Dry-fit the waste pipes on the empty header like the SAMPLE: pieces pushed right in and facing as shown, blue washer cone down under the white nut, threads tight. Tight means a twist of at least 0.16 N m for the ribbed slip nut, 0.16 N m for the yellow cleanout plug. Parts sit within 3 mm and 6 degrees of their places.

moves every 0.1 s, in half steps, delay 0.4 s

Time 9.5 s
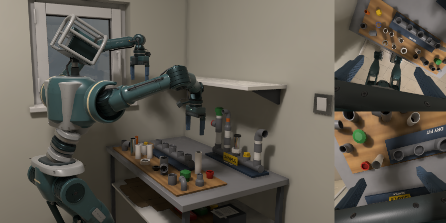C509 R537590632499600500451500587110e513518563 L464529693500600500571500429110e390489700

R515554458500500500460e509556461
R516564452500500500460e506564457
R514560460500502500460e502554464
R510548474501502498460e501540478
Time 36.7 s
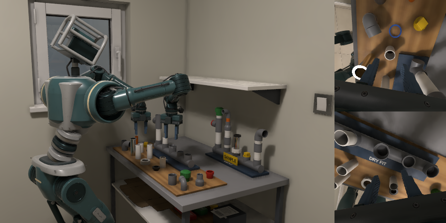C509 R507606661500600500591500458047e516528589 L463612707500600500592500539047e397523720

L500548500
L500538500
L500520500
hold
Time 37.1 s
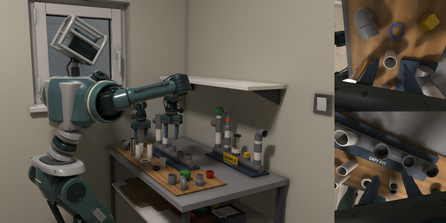C509 R507606661500600500591500458047e516528589 L463626707500600500592500539047e400534721

hold
L500498500500500500460
L500500500500500500460
L500500500500500500460
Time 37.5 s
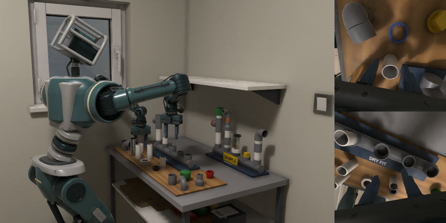C509 R507606661500600500591500458047e516528589 L463632707500600500592500539047e401537721

L500500500500500500463
hold
hold
hold
hold
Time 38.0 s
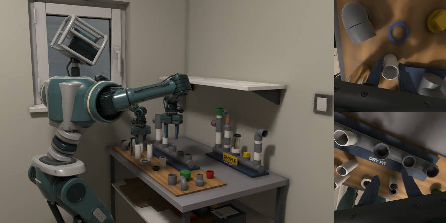C509 R507606661500600500591500458047e516528589 L463632707500600500592500539031e401537721

L500472500
L500442500
L502408501
L503388499
L507374500500496500500e479432493
L512372500499494502500e485434487
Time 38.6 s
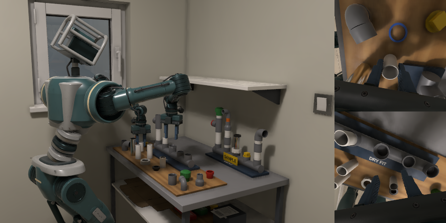C509 R507606661500600500591500458047e516528589 L463626708500600500592499539031e399533721

L519372499499494502500
L525374501500494500500
L538380501500492500500
L554388503500492500500
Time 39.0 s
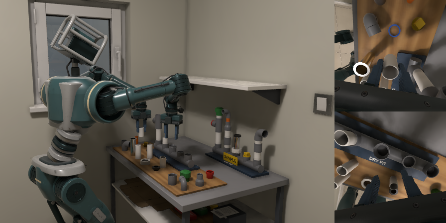C509 R507606661500600500591500458047e516528589 L465601708500600500591499541031e395520720

L573412505502494501500
L587434506502494501500
L579470504
L561506503
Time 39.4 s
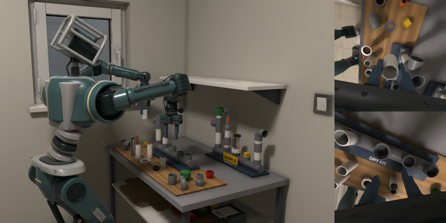C509 R507606661500600500591500458047e516528589 L472575708500600500589500546031e398512715

R500500500 L533520503
L512512503
hold
L500500500
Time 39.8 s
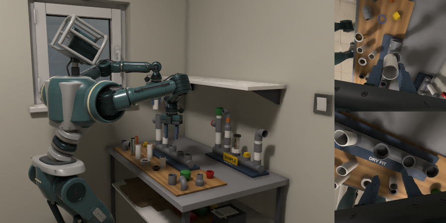C509 R507606661500600500591500458047e516528589 L488567708499600500588501548031e413515704

hold
L502508501
L499518502
L499528502
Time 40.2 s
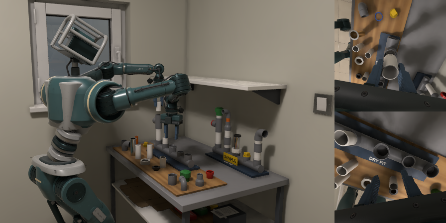C509 R507606661500600500591500458047e516528589 L490569709500600500588500548031e415517703

L499530502
L500532500
L500532500
L500530500
L499524502
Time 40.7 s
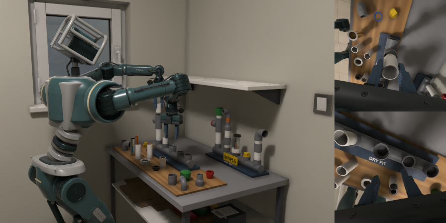C509 R507606661500600500591500458047e516528589 L490573709500600501588500548031e415519704

L500514500
hold
hold
L502500501
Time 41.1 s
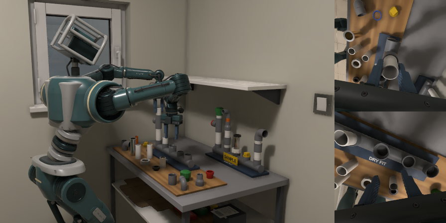C509 R507606661500600500591500458047e516528589 L490580709500600500587500548031e414521705

hold
hold
hold
L500502500500500500512
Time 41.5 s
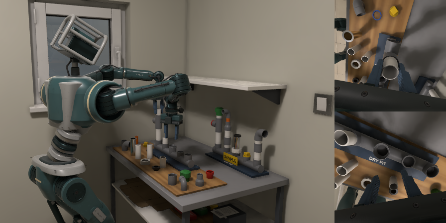C509 R507606661500600500591500458047e516528589 L490580709500600500587500549031e415521705

hold
hold
hold
R497498501 L500496500
R483488506 L500478500
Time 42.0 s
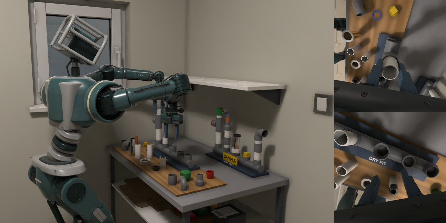C509 R507606661500600500591500458047e516528589 L490580709500600500587500548042e415521705

R460478514 L499458502
R427486527 L490436513
R400504537 L480430527
R386520543 L460460558
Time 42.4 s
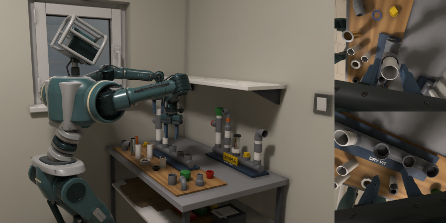C509 R506605661500600500591500458047e515527590 L490578709500600500587500549043e415521705

R383526543 L442506582
R384532542e462504586 L433536593
R392534539e456506585 L437546590
R416534530500500500500 L440548585
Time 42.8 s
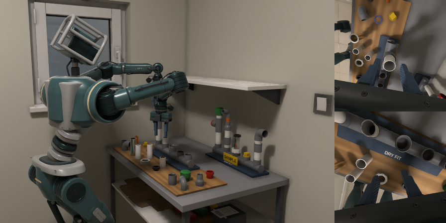C509 R487605668500600501591500458047e512525601 L486567715500600501587500548043e411516707

R442530520 L443550580
R471518511 L455546562
L470536540
L486520520
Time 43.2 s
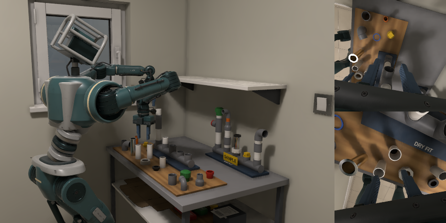C509 R465612676500600500591500458047e503527618 L472575734500600500587500548043e398519718

R503500499
hold
L500500500
R500502500
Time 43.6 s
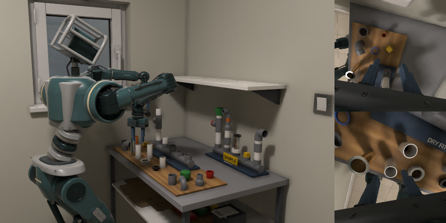C509 R461614677500600500591500458047e502529621 L465583744500600500588500548043e393523722

R500516500
R500530500
R500540500
R500544500
R500542500
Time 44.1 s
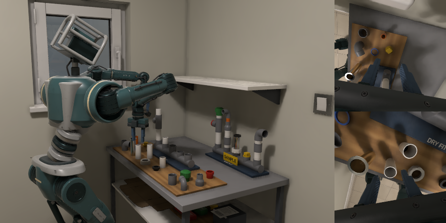C509 R461616677500600500591500458047e502529621 L465583744500600501587500548043e393523722

R498534499
R500518500
hold
hold
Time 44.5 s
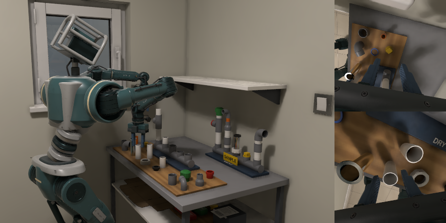C509 R461624677500600500591500458047e501535623 L465583744500600501587500549043e393523722

R500500500500500500460
R500500500500500500460
R500500500500500500460
R500500500500500500464
hold
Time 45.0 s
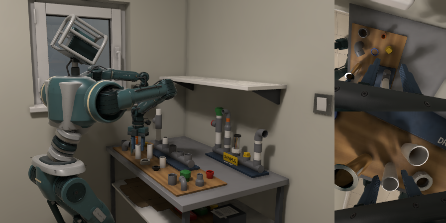C509 R461627677500600500591500458047e501536624 L465583744500600501587500549043e393523722

hold
hold
hold
R505476496
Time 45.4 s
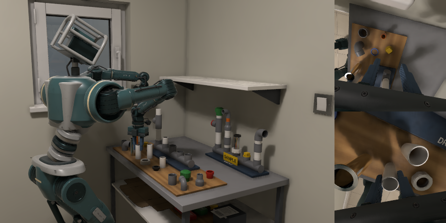C509 R461627677500600500591500458031e501536624 L465583744500600501587500549043e393523722

R511450488
R530434464500502500500
R550432441
R567444423499504502500
R578462416497504501500e541468392
R586474418498506499500
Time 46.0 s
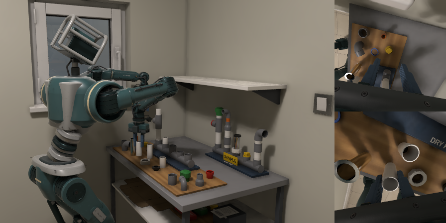C509 R464618674500600501591500458031e504530618 L465583744500600500587500549043e393523722

R592476424500506500500
R601476433500506500500
R606478443498504499500
R612480454498504499500e504504424
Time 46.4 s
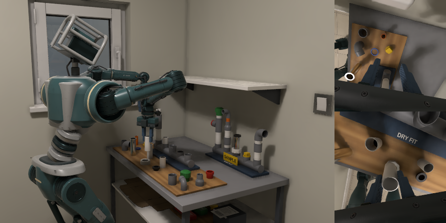C509 R480609657500600501589500455031e513524596 L465583744500600500587500548043e393523722

R616480463498504499500
R617482468500504500500
R611486471500504500500
R590496476
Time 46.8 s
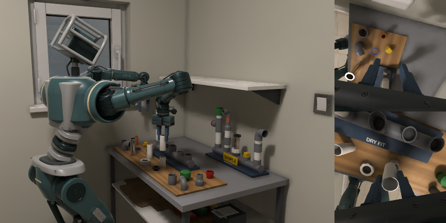C509 R502604645500600500587500452031e516525575 L465583744500600501587500549043e393523722

R563506483
R532508493
R510504499
R502500501
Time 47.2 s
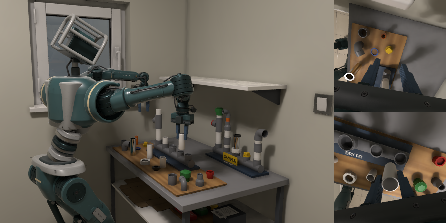C509 R525601639499600500586501449031e516527566 L465583744500600501587500549043e393523722

hold
hold
R499510502
R499520502
R499528502500502500500
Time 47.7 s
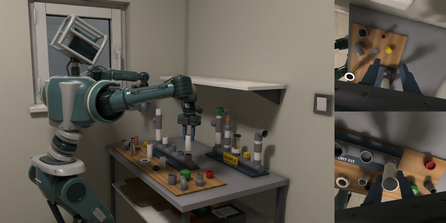C509 R529602638500600500586500449031e517528566 L465583744500600501587500549043e393523722

R500530500e501504505
R500532500
R500528500
R500526500
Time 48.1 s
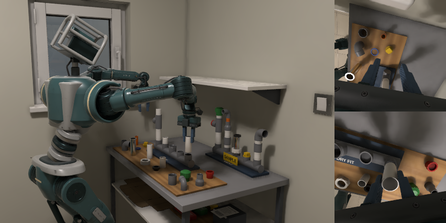C509 R529605638500600500586500449031e517529566 L465583744500600501587500549043e393523722

R500520500
R500512500
hold
hold
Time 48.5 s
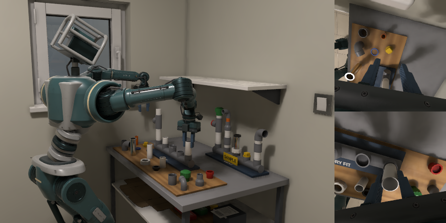C509 R529612638500600500586500449031e517531568 L465583744500600501587500549043e393523722

R502500501
hold
hold
R500502500
R500502500500500500512 L500500500
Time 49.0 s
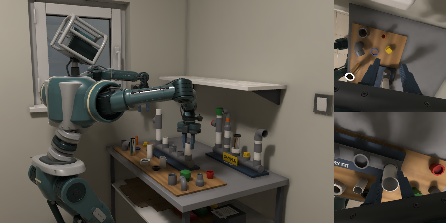C509 R529613638500600500586500449031e517531568 L465583744500600501587500549043e393523722

hold
hold
hold
R500498500 L500498500
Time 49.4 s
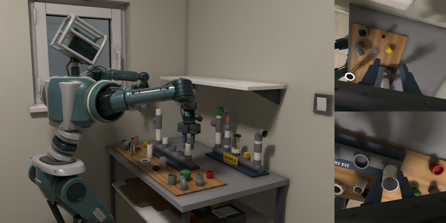C509 R529613638500600500586500449031e517532568 L465583744500600501587500549043e393523722

R500482500 L500480500500496500500
R498462499 L499456497500492500500
R494436499501490498500 L498446496500468500500
R488418497500478500511 L498452496500440500500
R472416493500466500500 L498462496500422500500
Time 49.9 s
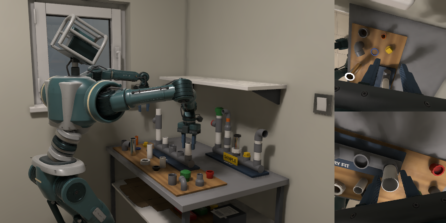C509 R529613638499600500586500449043e517531568 L465582744500600501587500549043e393523722

R454430487500456500500 L498468496500418500500
R436464484500452500500e492484474 L496470495501416498500
R425498482500450500500 L496472495501414498500
R433534484500452500500 L495474497500414500500e497476489
